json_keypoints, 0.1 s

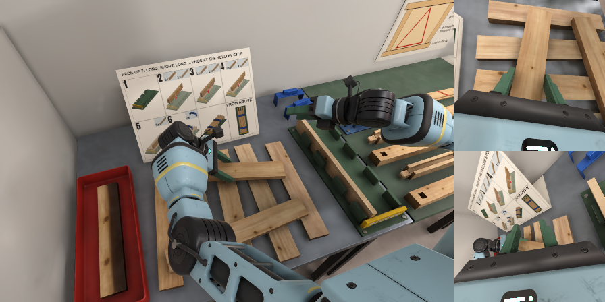R 548 17 201, 71 43 -55, 0 -79 -61, 40. L 530 225 43, -19 -65 -74, -96 28 -1, 57. Base. Camera 97 390 699, 60 -22 -77, -33 -94 1
{"right": {"points": [462.5, -34.3, 268.0, 547.9, 41.0, 219.8, 547.8, -6.2, 183.1]}, "left": {"points": [552.1, 303.2, 132.1, 492.7, 236.3, 43.2, 566.9, 214.5, 43.7]}, "base": [0.0, 0.0, 0.000]}

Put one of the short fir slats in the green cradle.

{"right": {"points": [462.4, -34.4, 268.0, 547.8, 40.8, 219.8, 547.8, -6.3, 183.1]}, "left": {"points": [552.1, 303.3, 158.4, 497.2, 234.9, 69.9, 562.0, 215.8, 70.2]}}
